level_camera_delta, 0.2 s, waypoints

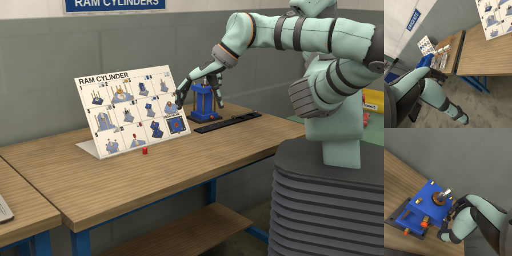R 112 418 1774, 0 100 0, -39 0 92, 12, tips 14 22 90, 14 57 91, 5 37 62. L 23 267 941, 0 100 0, 100 0 0, 81, tips 13 10 103, 18 -89 104, 3 -90 105. Base. Camera 576, 0 33 94, 100 -1 0

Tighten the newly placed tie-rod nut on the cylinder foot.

R500500502500457500500t500500500i500500500m500500500 L500500500500500500500 B500500500
